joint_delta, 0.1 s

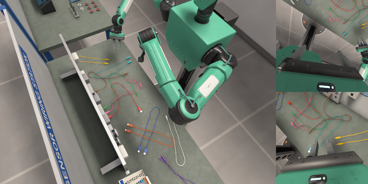R joints 69 98 -101 125 98 -32 -39, 400 -409 178, 35 46 -82, 79 -61 0, 27. L joints 101 21 -78 118 -56 86 -58, 336 -25 459, -34 -17 -93, 38 -93 3, 110. Torso joints 715. Base. Camera 754 497 1216, -26 -40 -88, -87 49 3

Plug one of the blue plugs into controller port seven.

R500500500500500501500500 L446567485513560427585500 B500500500
